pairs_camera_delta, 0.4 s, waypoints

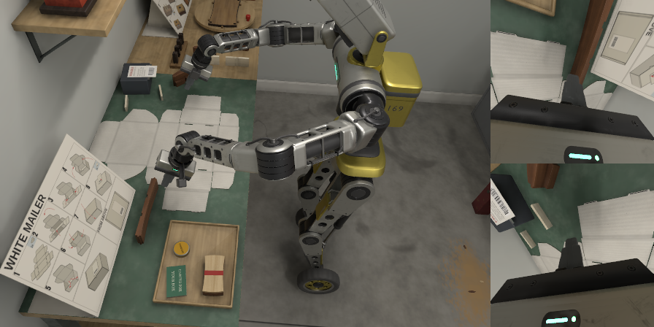R -227 -306 1527, -45 55 70, 89 33 32, 0. L -252 59 1223, -46 55 70, -89 -33 -32, 0. Base. Camera 1082, 4 -64 -77

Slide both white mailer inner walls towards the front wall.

R: position x=-19 y=+23 z=+31 rotation rx=+0.0 ry=-0.1 rz=-0.2 grip=+1 | L: position x=-16 y=+25 z=+31 rotation rx=+0.0 ry=+0.1 rz=+0.1 | base forward=+0 left=+0 turn_left=+0.0
